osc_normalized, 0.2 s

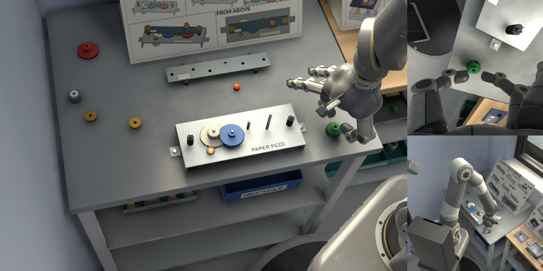R 322 -188 39, 5 -1 -100, 98 -20 5, 23, tips 0 -24 158, 30 124 157, 0 22 160, -30 124 157. Base. Camera 144 446 1004, 32 -37 -87, -71 -70 4

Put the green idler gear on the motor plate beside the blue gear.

[-0.002, 0.006, -0.054, 0.000, 0.000, 0.000, 0.69, 0.000, 0.000, 0.000, 0.000, 0.000, 0.000, 0.000, 0.000, 0.000, 0.000, 0.000, 0.000, 0.000, 0.000, 0.000]
